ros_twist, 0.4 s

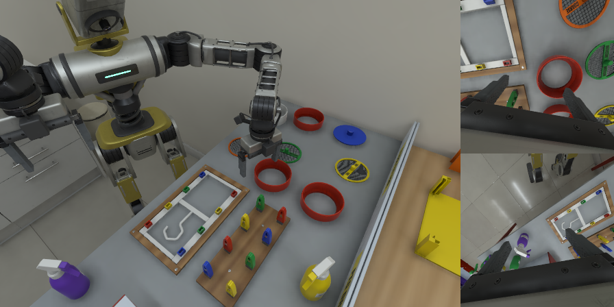R 356 -189 314, 0 0 -100, 0 100 0, 110. L 462 271 110, 0 0 -100, 0 100 0, 110. Base. Camera 874 -64 675, -62 35 -70, 52 86 -3

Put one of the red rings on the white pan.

right_twist: {linear: {x: 0.000, y: 0.000, z: 0.000}, angular: {x: 0.00, y: 0.00, z: 0.00}}
right_gripper: {position: 0.110}
left_twist: {linear: {x: -0.002, y: 0.002, z: -0.095}, angular: {x: 0.00, y: 0.00, z: 0.00}}
left_gripper: {position: 0.035}
cmd_vel: {linear: {x: 0.000, y: 0.000}, angular: {z: 0.000}}
